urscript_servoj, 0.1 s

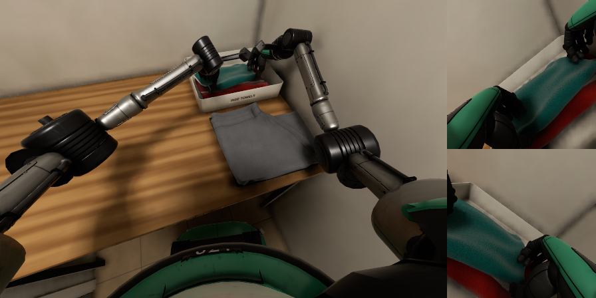R joints 58 18 -16 65 35 -62 -7, 735 -213 66, 17 12 -98, 95 24 19, 37, tips 15 21 124, 21 73 125, 4 73 125, -13 73 122, -28 76 109. L joints 75 8 -66 71 19 -72 64, 678 -39 68, 20 -5 -98, -98 -7 -20, 34, tips 15 -22 125, 21 -71 125, 4 -72 126, -13 -72 122, -27 -74 109. Torso joints 202. Base. Head -7 49. Camera 151 -9 433, 51 -8 -86, -12 -99 2
servoj([1.0199, 0.3075, -0.2800, 1.1397, 0.6116, -1.0859, -0.1169]) # right
rq_move(156) # right
set_thumb([0.015, 0.021, 0.124]) # right
set_index([0.021, 0.073, 0.125]) # right
set_middle([0.004, 0.073, 0.125]) # right
set_ring([-0.013, 0.073, 0.122]) # right
set_little([-0.028, 0.076, 0.109]) # right
servoj([1.3041, 0.1372, -1.1564, 1.2445, 0.3272, -1.2508, 1.1198]) # left
rq_move(164) # left
set_thumb([0.015, -0.022, 0.125]) # left
set_index([0.021, -0.071, 0.125]) # left
set_middle([0.004, -0.072, 0.126]) # left
set_ring([-0.013, -0.072, 0.122]) # left
set_little([-0.027, -0.074, 0.109]) # left
set_torso([0.202])
set_base([0.000, 0.000, 0.0000])
set_head([-0.1194, 0.8515])

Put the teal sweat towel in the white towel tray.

servoj([1.0295, 0.3038, -0.2819, 1.1295, 0.6113, -1.0891, -0.1173]) # right
rq_move(128) # right
set_thumb([0.015, 0.014, 0.124]) # right
set_index([0.021, 0.080, 0.125]) # right
set_middle([0.004, 0.080, 0.125]) # right
set_ring([-0.013, 0.080, 0.122]) # right
set_little([-0.028, 0.082, 0.109]) # right
servoj([1.3085, 0.1336, -1.1535, 1.2368, 0.3325, -1.2515, 1.1137]) # left
rq_move(139) # left
set_thumb([0.015, -0.015, 0.125]) # left
set_index([0.021, -0.077, 0.125]) # left
set_middle([0.004, -0.078, 0.125]) # left
set_ring([-0.013, -0.078, 0.122]) # left
set_little([-0.027, -0.080, 0.109]) # left
